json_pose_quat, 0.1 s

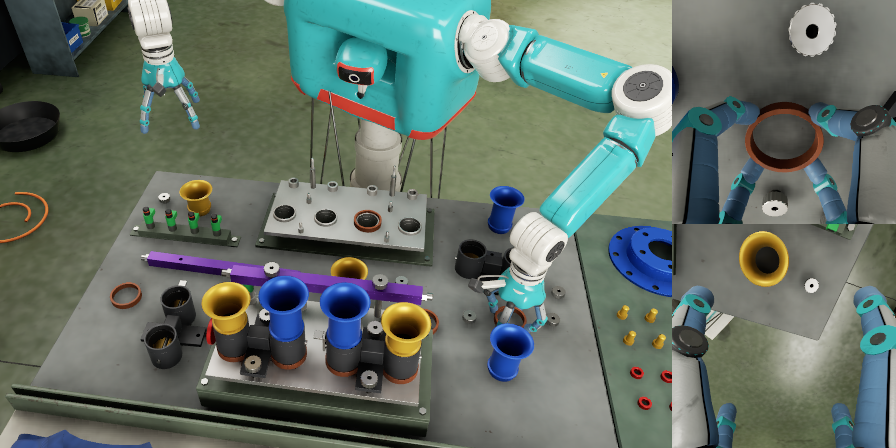R 450 -248 220, 1 0 -100, 2 -100 0, 126, tips 0 -73 123, 72 0 123, 0 72 123, -72 0 123. L 354 534 18, -1 0 -100, -3 -100 0, 53, tips 0 34 123, 34 0 123, 0 -32 123, -33 0 122. Base. Camera 1107 670 916, -58 -43 -69, -59 80 0
{"right": {"position": [0.450, -0.248, 0.220], "rotation": [0.002, 1.000, 0.009, 0.004], "gripper": 0.126, "thumb": [0.000, -0.073, 0.123], "index": [0.072, 0.000, 0.123], "middle": [0.000, 0.072, 0.123], "ring": [-0.072, 0.000, 0.123]}, "left": {"position": [0.354, 0.534, 0.018], "rotation": [0.002, 1.000, -0.017, -0.006], "gripper": 0.053, "thumb": [0.000, 0.034, 0.123], "index": [0.034, 0.000, 0.123], "middle": [0.000, -0.032, 0.123], "ring": [-0.033, 0.000, 0.122]}, "base": [0.000, 0.000, 0.000]}

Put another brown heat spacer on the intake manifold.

{"left": {"position": [0.354, 0.518, 0.038], "gripper": 0.038, "thumb": [0.000, 0.018, 0.118], "index": [0.012, 0.000, 0.115], "middle": [0.000, -0.010, 0.115], "ring": [-0.011, 0.000, 0.114]}, "base": [0.000, 0.000, 0.001]}
